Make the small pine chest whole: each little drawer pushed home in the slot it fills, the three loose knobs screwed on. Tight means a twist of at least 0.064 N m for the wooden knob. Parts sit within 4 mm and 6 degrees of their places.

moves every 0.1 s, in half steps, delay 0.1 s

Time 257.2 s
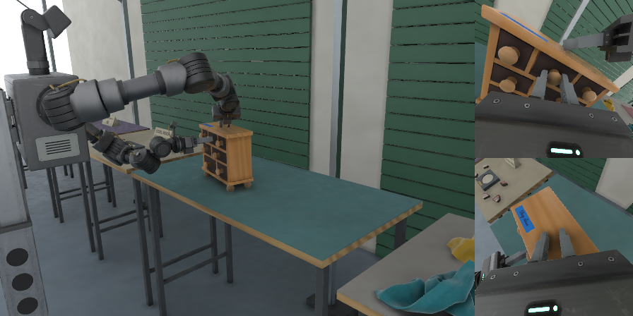C516 R484580666490563577599499514022e467518555 L469593657589500546545479413025e367605669

hold
L503502502500502500500
hold
hold
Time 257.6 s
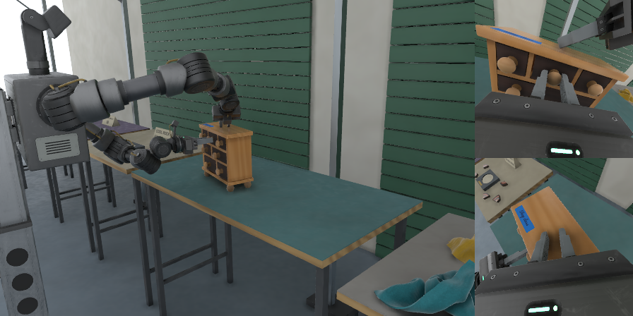C516 R484580666490563577599499514022e467518555 L469593658589500546546492411025e367604670

hold
L503500502489500495510
L503500502474500488500
L503502502446500473500
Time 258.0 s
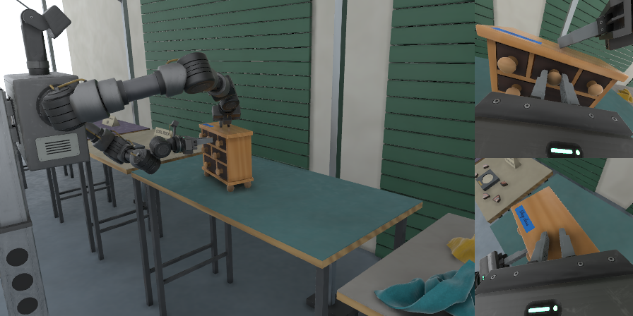C516 R484580666490563577599499514022e467518555 L469593658589500546546489412025e367605670

L502504501420500458500e486520481
L502502501405500451500
L502500501404500450500
L500502500404500450500
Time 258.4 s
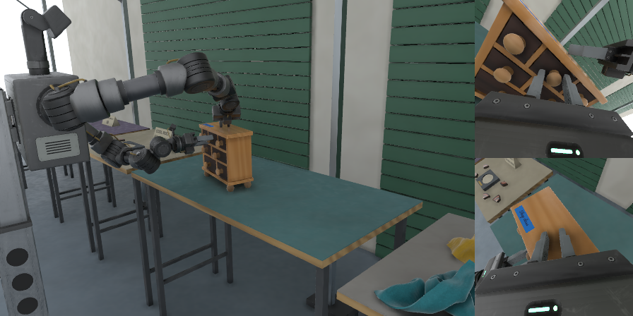C516 R484580666490563577599500514022e467518555 L469593658589500546536439430035e364608667

L500502500404500450500e482524469
L502502501404500450500
L502502501402500449500
L500502500402500449500
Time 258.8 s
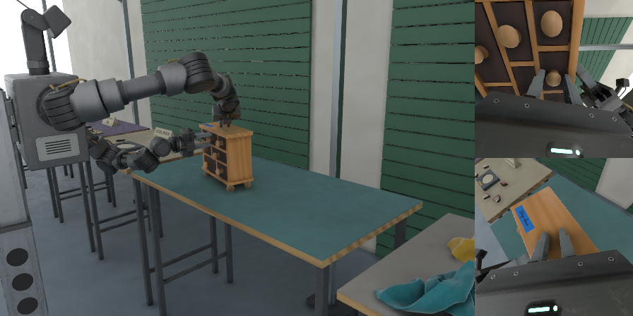C516 R484580666490563577599500514022e467518555 L469593658589500546507401486035e361613660

L500502500401500451500e484520461
L502502501401500451500
L502502501402500449500
L502502501404500450500
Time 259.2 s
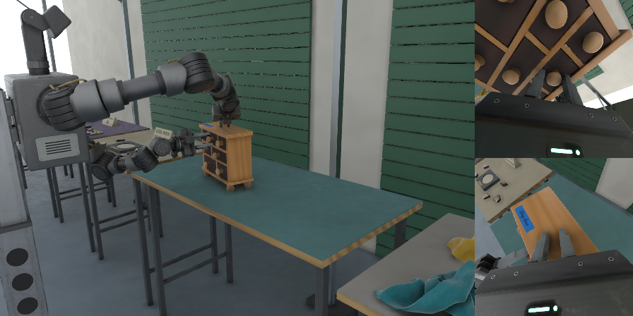C516 R484580666490563577599500514022e467518555 L469593657589501546474419552035e357618652

L502500501402500449500e488512464
L502500501402500449500e495504482
L502502501404500450500e499502494
L502502501403500452500e501500498
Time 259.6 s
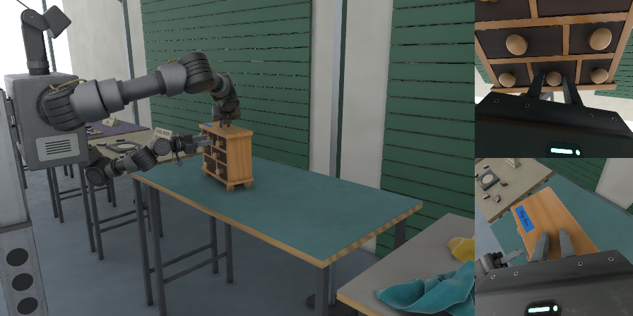C516 R484580665490563577599500514022e467518555 L469593657589500546455482587035e355620645

L502502501403500452500e500500500
L502502501402500449500e501498506
L502502501404500450500e500500500
L500502500404500450500e498502499
